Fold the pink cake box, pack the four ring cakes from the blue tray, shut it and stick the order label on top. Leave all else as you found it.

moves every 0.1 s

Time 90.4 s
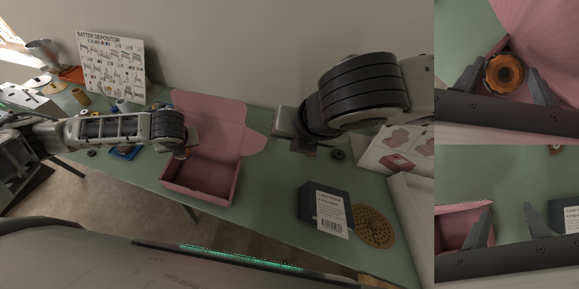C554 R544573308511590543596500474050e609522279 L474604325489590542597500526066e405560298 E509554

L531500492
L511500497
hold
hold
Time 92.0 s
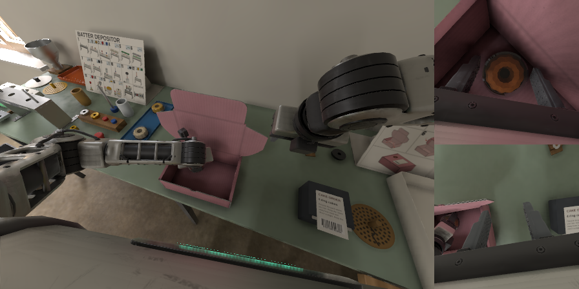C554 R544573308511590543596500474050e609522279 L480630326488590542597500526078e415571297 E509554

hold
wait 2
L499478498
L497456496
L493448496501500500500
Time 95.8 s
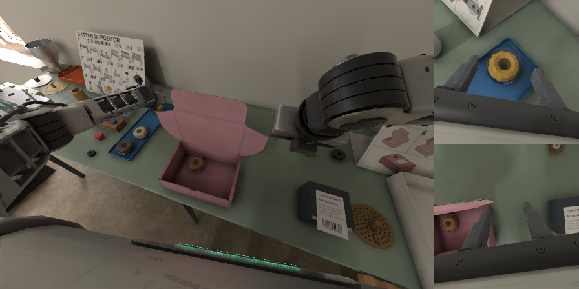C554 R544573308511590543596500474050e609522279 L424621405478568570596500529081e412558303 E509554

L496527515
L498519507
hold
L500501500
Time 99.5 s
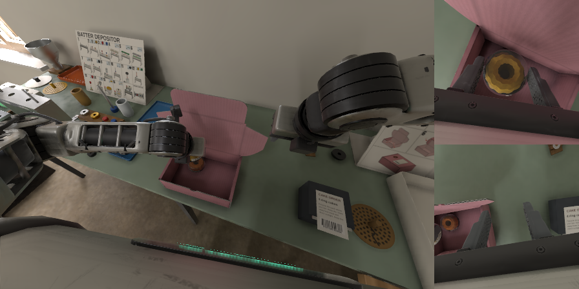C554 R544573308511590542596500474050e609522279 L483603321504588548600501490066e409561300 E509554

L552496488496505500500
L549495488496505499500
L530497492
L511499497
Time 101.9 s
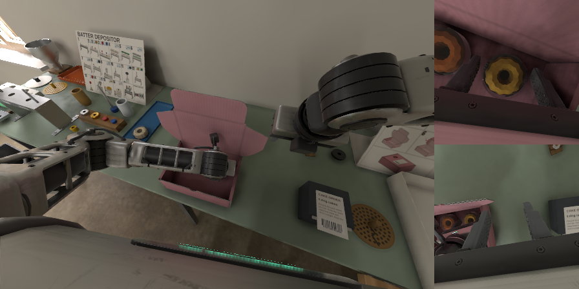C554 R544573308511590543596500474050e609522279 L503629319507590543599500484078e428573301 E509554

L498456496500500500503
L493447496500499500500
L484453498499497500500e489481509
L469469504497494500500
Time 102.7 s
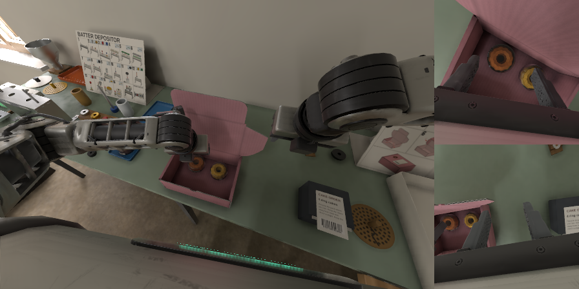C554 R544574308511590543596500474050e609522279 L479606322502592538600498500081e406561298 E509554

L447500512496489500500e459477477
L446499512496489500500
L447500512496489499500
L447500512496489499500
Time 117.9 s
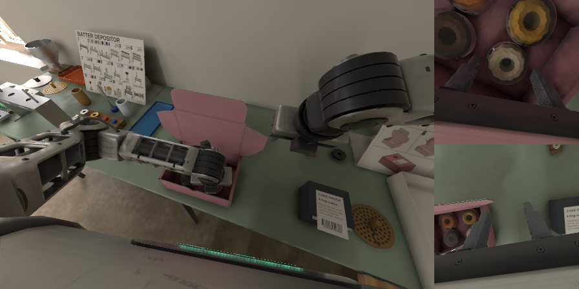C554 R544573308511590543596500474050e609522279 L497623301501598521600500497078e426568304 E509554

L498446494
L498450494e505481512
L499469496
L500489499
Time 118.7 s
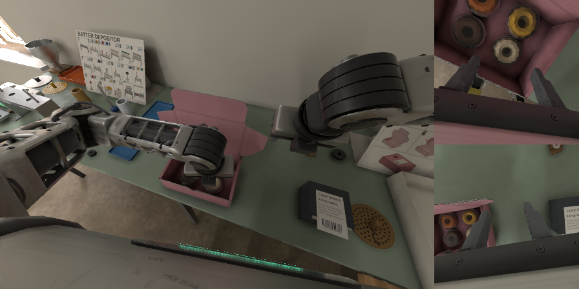C554 R544573308511590542596500474050e609522279 L497607300501598521600500497078e428561309 E509554

B476500517
L499499498 B461499527
B451498533
B451498534
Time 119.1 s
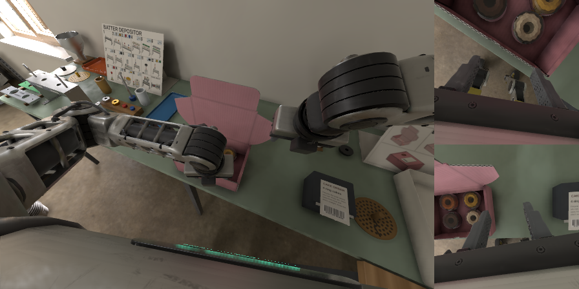C554 R544573308511590542596500474050e611522280 L497607300501598521600500497078e429561313 E509554

R500500500 L500500500 B460499528
B475500518
R501501502
hold
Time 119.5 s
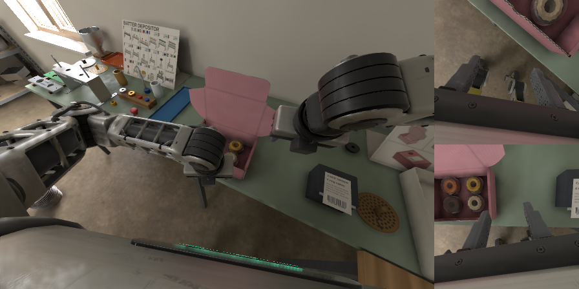C553 R544573308511590543596500474050e609522279 L497607300501598521600500497078e428561309 E509554

R501501502
hold
hold
hold
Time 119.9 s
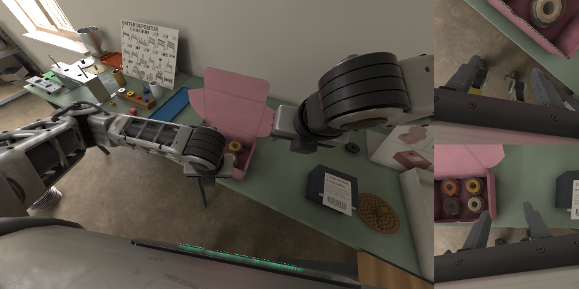C554 R544573308511590543596500474050e609522279 L496607300501598521600500497078e427561309 E509554

hold
hold
Re499487499
Re498477498
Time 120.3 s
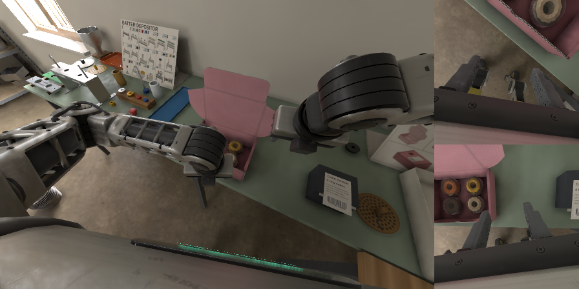C554 R544573308511590543596500474050e609520279 L496607300501598521600500497078e427561309 E509554

Re498474497
Re496476497
Re497482498
hold
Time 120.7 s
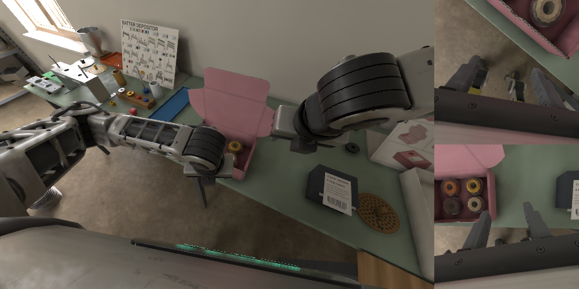C554 R544574308511590543596500474050e608511278 L497607300501598521600500497078e427561309 E509554

hold
hold
hold
R498495509499495498504 L498500504500508500500
R496490517497490497508 L495500508500516500497
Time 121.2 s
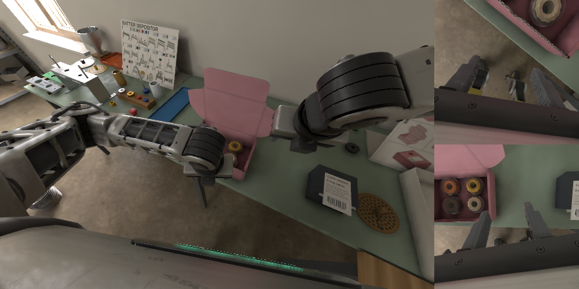C554 R543573310511590542597499476054e607510278 L496607300502598521600500493078e426560309 E509554

R495488521497487496500 L494500510500519500500
R496489521497487496504 L495501510500519500497
R496489521497487496500 L495501510500519500500
R495488521497488496504 L494501510500518500500
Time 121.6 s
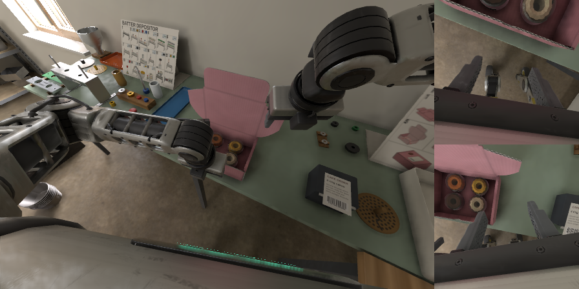C554 R542568319509591540600493495062e606508279 L494607304507598520594500465072e419556308 E509554

R495488521497488495500 L494500510500518500500
R496489521497487495504 L495500510500519500495
R496489520497487496500e491493504 L495500509500519500500
R496489520497488496505 L494500509500519500497
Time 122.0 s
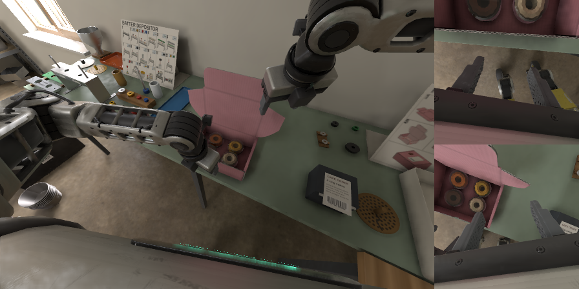C554 R540563327507593537598486515070e602505281 L492607309513598517580500441067e413552307 E509554

R495489521497488496500 L494500509500519500500
R494489521497487496504 L494501510500519500500
R494491520497487496500 L494501510500519500500e490489497
R493492519497488496504 L494500509500519500495
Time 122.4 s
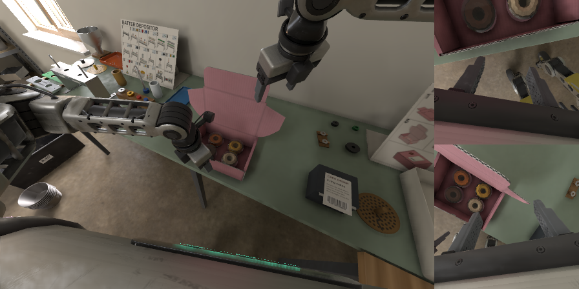C554 R537558336507594533592482533079e597504284 L489607313517598512561500420064e408548305 E509554

R492493518498488496500 L495500509500519500500
R490493518498487496504 L494501509500519501500
R489494517497487495500 L494501509500519501500
R488496517497488495504 L494500509500518500495
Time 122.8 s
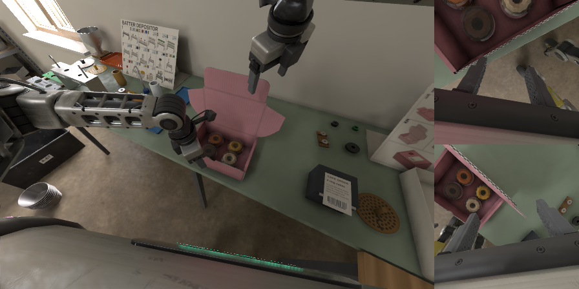C554 R533555344507595530583478551087e590504289 L487608316519598507536500407059e405545304 E509554

R487497517497488496500 L494500509500518500500
R487497516497488496504 L494500509500519500500
R487497516497487496500 L494501509500519500500
R487497516497487496504 L493501509500519500495
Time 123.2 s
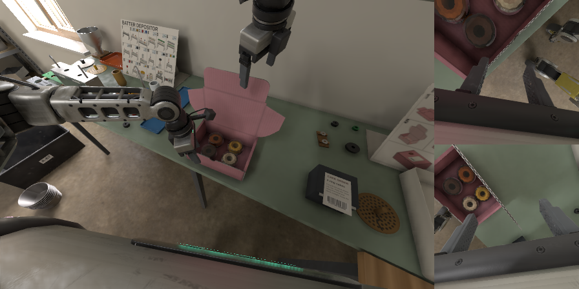C554 R528554351507596527571476566095e581504293 L484608320521598501509500400054e403544303 E509554

R487497517497488496500 L493500509500519500500
R487497517498488496504 L494500509500519500497
R487497516498488496500 L494500509501519500500
R487497516497487496505 L494500509501519500500
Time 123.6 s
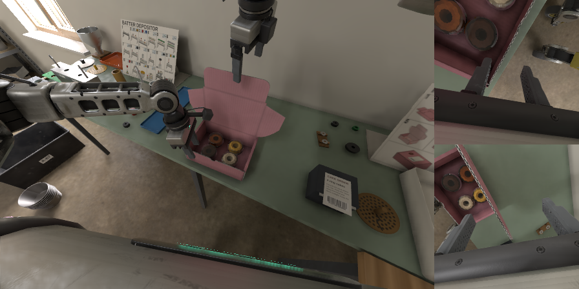C554 R522553358509597524556475579103e571505296 L481608324520598496480500402046e403543303 E509554

R487497517497487496500 L493500509500519500500
R488497516498489496500 L494501508500518500500e503496503
R493498510499493497500 L496501506500511500500
R498499503 L499500502500504500497
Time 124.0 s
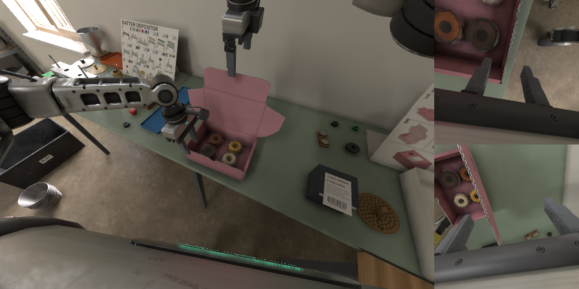C554 R518552364510597522541476588108e559507298 L479608328519598491458500409046e404541304 E509554

hold
hold
hold
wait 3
R500499501
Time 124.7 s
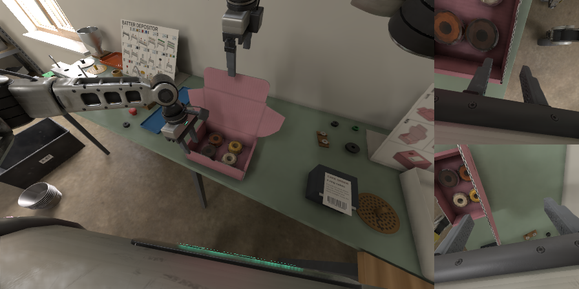C554 R518551364510597522541476588108e559507298 L479608328519598491457500410043e404541304 E509554

R501499501
hold
hold
hold
R500512501 L500511500500500500497
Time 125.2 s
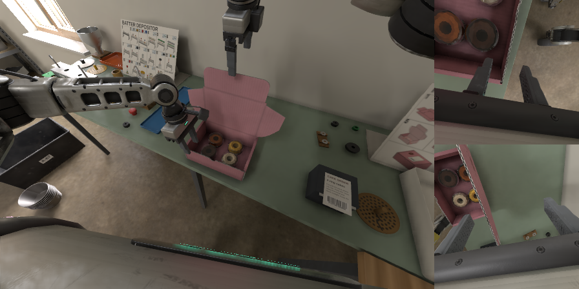C554 R518551365510597522541476588108e559507298 L479608328519598491457500409043e404541304 E509554

R501524502e503508502 L500523500
R501530503 L500528499500499500495
R501529503 L500525499500499500460
R501529502 L500516499500500500500
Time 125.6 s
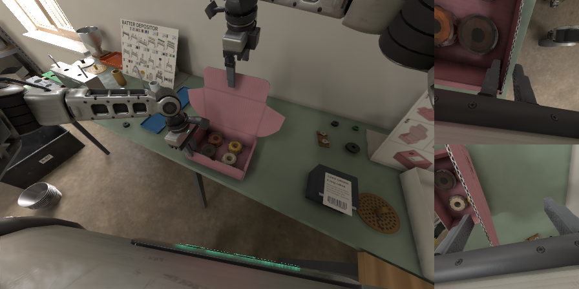C554 R518562366510597522541476588108e560511299 L479618327519598491458500409006e405546304 E509554

R502528503 L500507500
R504526509 L499506500
R505522513
R503515510
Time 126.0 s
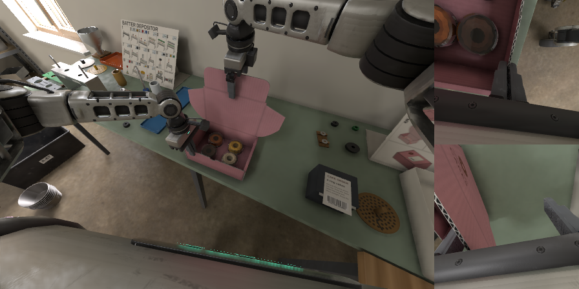C554 R520573369510597522541476588108e559518301 L479619328519598492458500409003e405546304 E509554

R501510503
R499507497 L499506499
R496507491
R493509484e510497499
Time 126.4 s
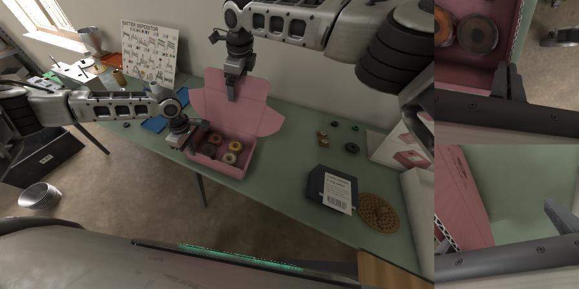C554 R519576368510597522541476588108e560519301 L479619328519598492458501409003e405546304 E509554

R490511479e510496499
R489518476e511501499
R489525477e508505500
R492535482502500498500
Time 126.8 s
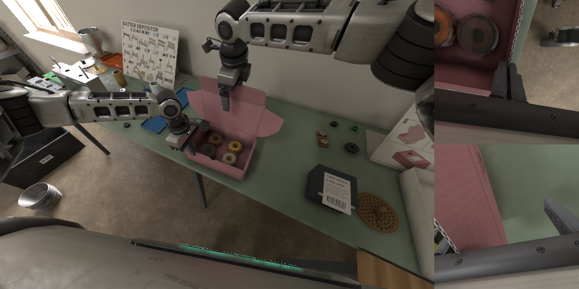C553 R514579358510597521541477588108e564518301 L479619329520598492458501409003e405547305 E509554

R495537489505500497500
R498533496508500496500
R500530502510500495500
R504525509512500494500
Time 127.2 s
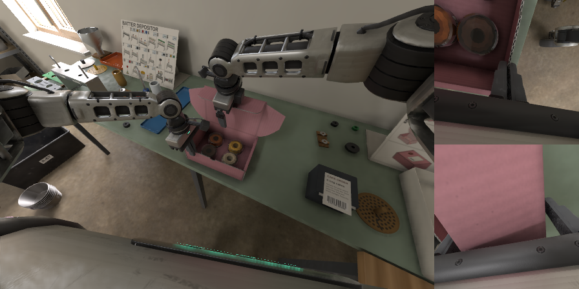C554 R513593355514594531540466585108e564523301 L479619328519598492458501409003e405546304 E509554

R506519513514500493500
R507511514514500493500
R505503510511499495500e495495500
R503487496501500500500
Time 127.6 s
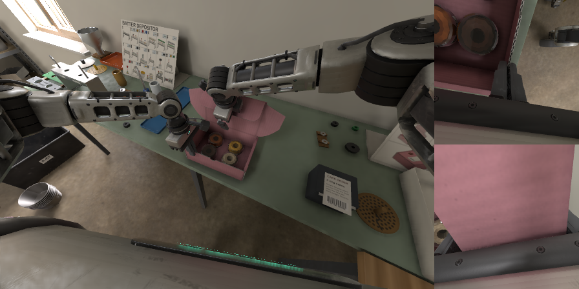C554 R515597360522585548536447577108e562523301 L479619328519598492458501409003e405546304 E509554

R501472483490500504500 L499506499500500501537
R506464479484500507500
R513465481483500508500 L499501500499500500540
R525475481486500507500 L500479502
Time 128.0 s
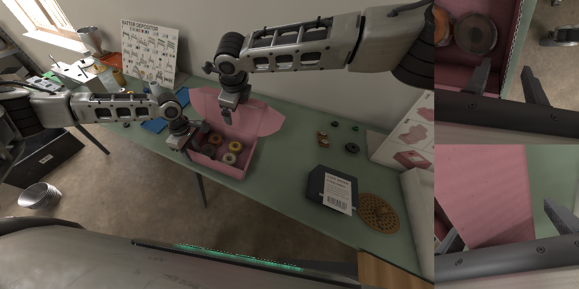C554 R518584352515594531540465585108e571516299 L479620327519598491458500409048e405547304 E509554

R536487479489500505500 L499461504500500500504
R542494478491500504500e543495484 L496456513
R542496479492500504496e542496481 L493459522500500499500e499480503
R540498482493499506500e542501479 L491464530499500498500
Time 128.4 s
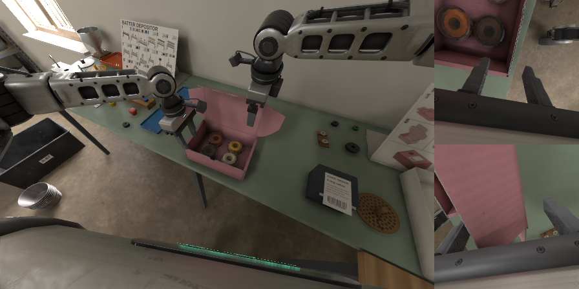C554 R535580343508598518542480589104e589514292 L477603333520598491458500409052e403539304 E509554

R537500485494499510493e542506476 L490467534499500498504
R530504491496499513500 L490469535499500498500
R522507496498499515493 L489468535
R517508499498499516500 L489468536499500499500
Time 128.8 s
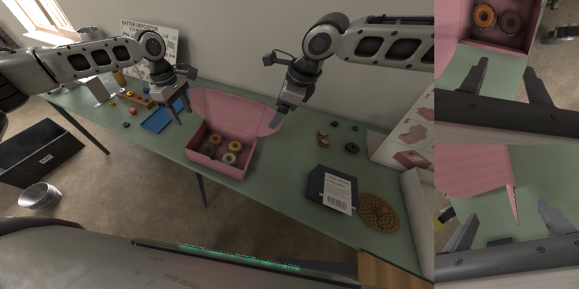C554 R548581338490599513542493590090e605518282 L473588348522597490458500409056e405534307 E509554

R516508500499499516500 L490470536499500498507
R510505501500500510500 L494474538
R504502500 L498480540500500499507
L508494541
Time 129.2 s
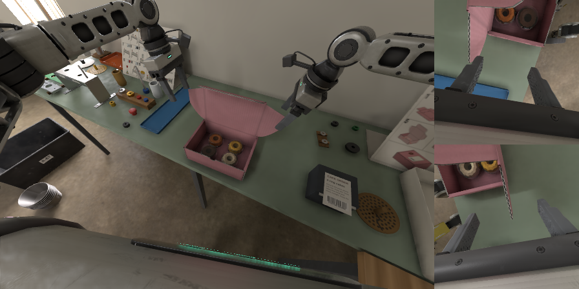C554 R552583338475596512542500591090e611523277 L470577364525596488458500409070e414530312 E509554

L515507539500500500500
L513509524
L506504509
hold
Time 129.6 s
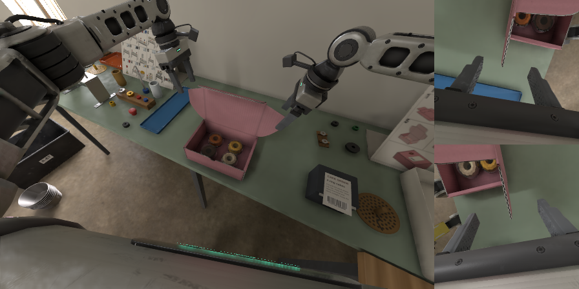C554 R552583338475596512542500591090e611523276 L474579374525596488458499409070e428530317 E509554

R499500500
hold
L500501500
R500502500500500500470 L501504500500500500480
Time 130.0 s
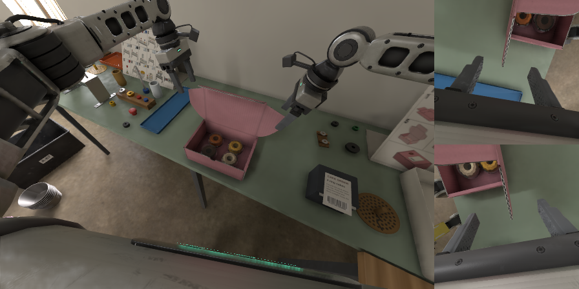C554 R552583338475596512542500591090e611523277 L474579375525596488458500409070e428530317 E509554

R499504501499500501500 L503511500499500500500
R499506502499500501460 L506516500499500500480e507502503
R499507503499500501470 L506518500499500501500e508505502
R500506502499500500500 L504512500e506505502
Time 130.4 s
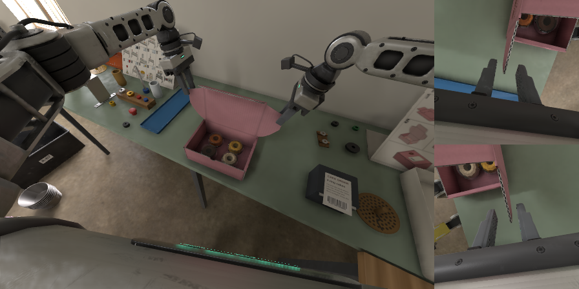C554 R552586339474596511542502591030e611524277 L476585375524596487458498409031e431532317 E509554

L502507500
L500501501500500500500
L500499500
R500500500500500500470 L500500500500500500470
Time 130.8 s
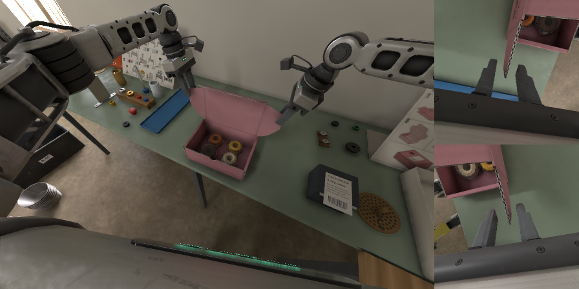C554 R552586339474596510542502591030e611524278 L477586375524596487458498409031e432532317 E509554

R500500500
L500500500
hold
hold
hold
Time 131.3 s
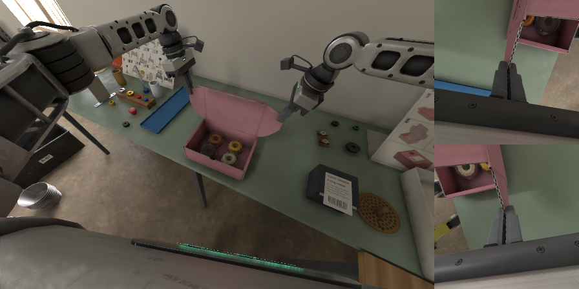C554 R552586339474596510542502591002e611524278 L477586375524596487458498409002e431532317 E509554

R498500498500504500500 L499500498500496500500
R497500495500511500500 L498500495500489500500
R495500493500516500500e503493496 L497500491500484500500
R494500492500518500500 L497500490500482500500
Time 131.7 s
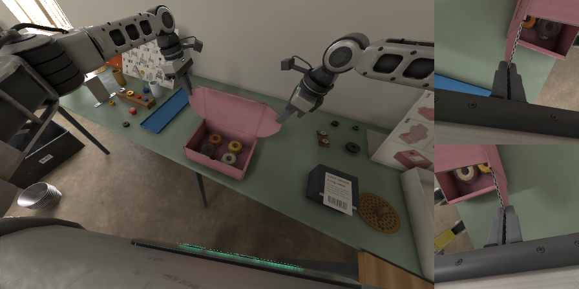C554 R551586338476596514555501584002e611523277 L476586373525596491471499404002e425532316 E509554

R494500492501518500500 L498500490501482499500
R493500492501518500500 L499500490501482499500
R493500493501519500500 L499500490501481499500
R492500493501519500500 L500500490501481499500
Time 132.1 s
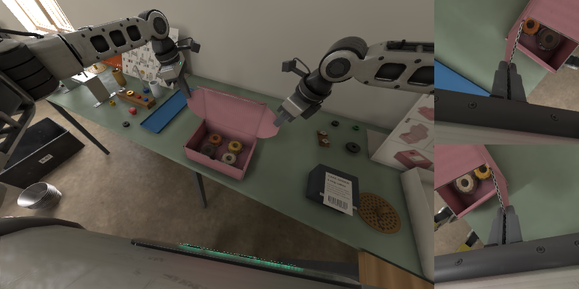C554 R548586334482596521575500566002e612521276 L475585369527596500497501400002e415533312 E509554

R491500493502518499500 L500500489501482499500e483498491
R491501493502518499500 L500501489502482498500e483496491
R491501493503518500500 L501501488502482498500
R490502494503518500500 L502502488502482498500
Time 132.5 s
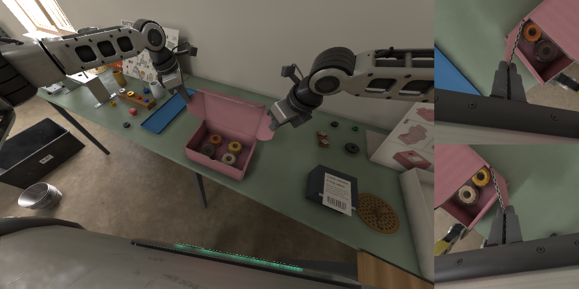C554 R545587331490595529590497543002e610520278 L475587364528595511524504403002e408533308 E509554

R490501495503518500500 L502502489502482497500
R489502495504518500500 L502502489502482497500
R489502494504518500500 L502502488503482497500
R489503495505518500500 L503503488503482496500
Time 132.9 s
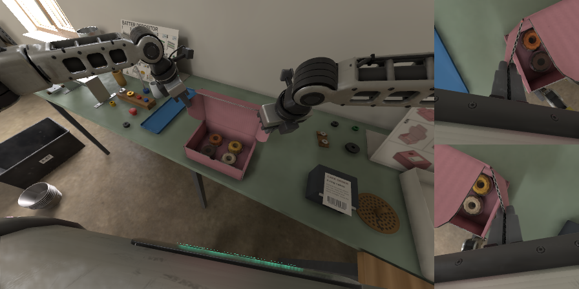C554 R540588329499593536598494517002e606520282 L476588359527594522550506413002e402533305 E509554

R489503495505518500500 L503503489503483496500
R489504496505517500500 L504503489503483495500
R489504496506517501500e480502514 L504504489503482495500
R489505496506518501500 L504504489503482494500
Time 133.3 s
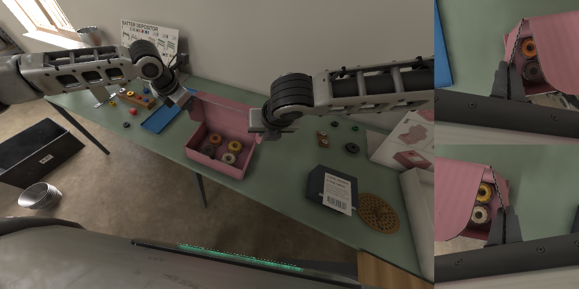C554 R536589327509590542599494490002e598521288 L477589354526590534571506430002e399535302 E509554

R489505497507518501500 L505504490504483494500
R489505497507517501500 L505505490504483494500
R489505498508517501500 L506505490504482493500e501505500
R489505498508517502500 L505505491504482492500
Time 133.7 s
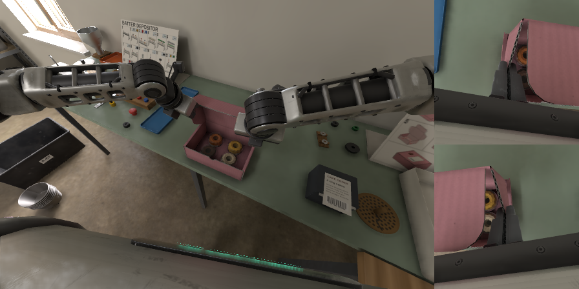C554 R531591326521585548593498464002e589525294 L479591350524585546587502451002e399537301 E509554

R490508496510513500500 L503508490507487492500
R492513491514506496500 L498512489512494492500
R493516488517502493500 L495516488516499492500
R494518488517500492500e467515509 L494517488517500492500
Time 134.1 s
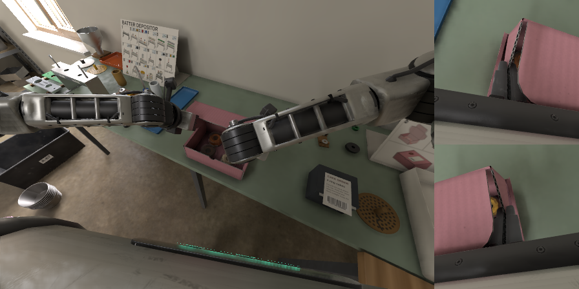C554 R528596323531573561588502453002e578531298 L479596345528573563592498462002e395544296 E509554

R495519489517500492500 L495518490517500492500
R496519491517500492500 L496518492517500492500
R497515493513500494500 L497514494513500494500
R499508496506499497500 L499506497
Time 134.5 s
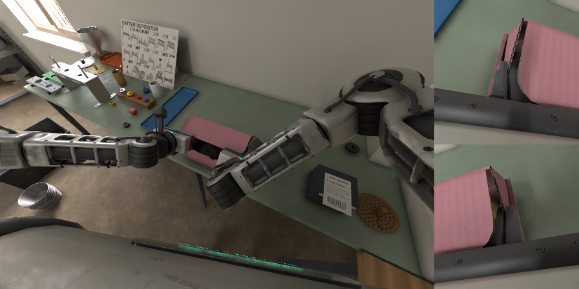C554 R526603319538552576588503453002e564540300 L477603341535552578592496461002e391553287 E509554

hold
R500501500
L500500500
R499501500500500501512
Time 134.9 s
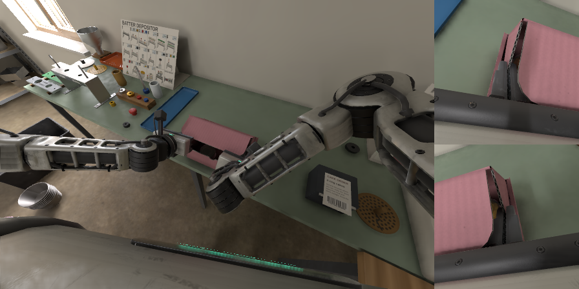C554 R526603319538551577589503454002e563540300 L477604341535551578592496461002e390554287 E509554

hold
R500501500500500500500
hold
R498498493496499501500
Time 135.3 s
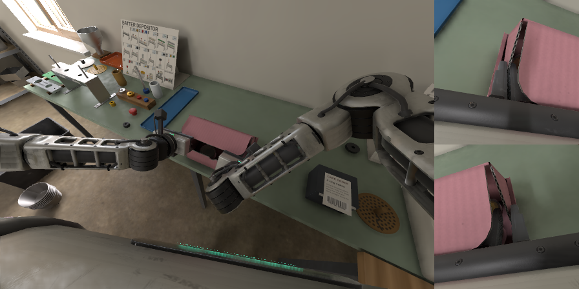C554 R526604318538552577589503454014e563541300 L477603341535552578592496461002e390553287 E509554

R493496481490497502500
R495493475485496504500e512492500
R506492477483498506500e525487498
R515488482483499507500
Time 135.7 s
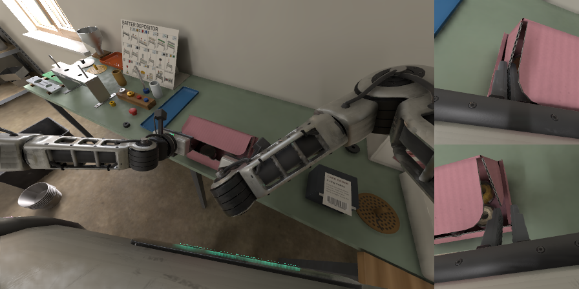C554 R526600309531570565590500457014e569537300 L477603341535552578592496461002e390553287 E509554

R519483486484500507500
R515475490484500507504
R507463494484500507500
R496458499485500507505e521472490
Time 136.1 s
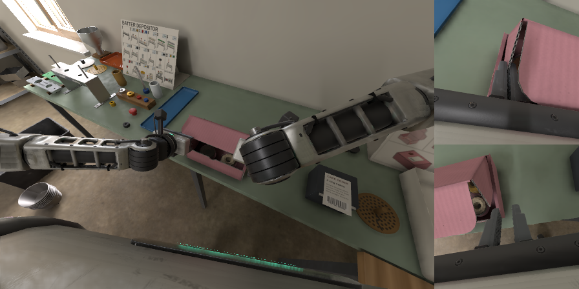C554 R530587305522586546591500458022e586528295 L477603341535552578592496461002e390553287 E509554

R484460505487500506500e505476497
R472471512490500505506e486486505
R461486518494500503500e469494512
R460502519497500501500e463501513
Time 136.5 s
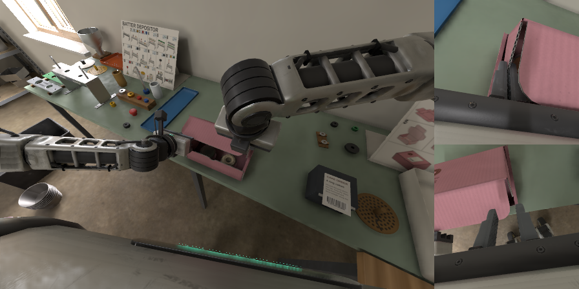C554 R517578310516592535591500458028e582522297 L477603341535552578592496461002e390553287 E509554

R467514518
R476521516502500499500
R484527514503500499500
R490523510 L500500500500500500512
